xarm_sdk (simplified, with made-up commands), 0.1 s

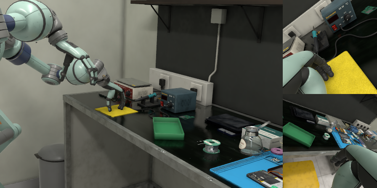R 482 15 227, 0 0 -100, 100 0 0, 96, tips 15 -12 123, 21 106 124, 4 106 125, -13 107 122. L 502 428 17, 0 0 -100, -59 -81 0, 45, tips 15 -17 124, 24 -77 126, 6 -77 125, -10 -40 66. Camera 911 -1066 460, -18 95 -23, 98 20 4
right.set_servo_cartesian([482.0, 14.8, 226.9, 180.0, 0.1, 90.0])
right.set_gripper_position(850)
right.move_thumb(14.9, -12.0, 123.1)
right.move_index(21.1, 105.6, 124.2)
right.move_middle(3.9, 106.3, 125.3)
right.move_ring(-12.6, 106.7, 121.6)
left.set_servo_cartesian([501.7, 427.9, 16.8, 180.0, 0.3, -36.2])
left.set_gripper_position(396)
left.move_thumb(14.9, -16.9, 124.3)
left.move_index(23.6, -76.7, 125.5)
left.move_middle(6.1, -76.7, 125.0)
left.move_ring(-10.1, -40.1, 66.3)

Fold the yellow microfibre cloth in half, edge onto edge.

right.set_servo_cartesian([482.1, 15.0, 226.9, 180.0, 0.0, 90.0])
left.set_servo_cartesian([501.3, 427.9, 15.1, 179.8, 0.4, -36.3])
left.set_gripper_position(334)
left.move_thumb(14.9, -21.9, 124.3)
left.move_index(23.6, -71.7, 125.5)
left.move_middle(6.1, -72.7, 125.0)
left.move_ring(-10.1, -39.7, 66.5)
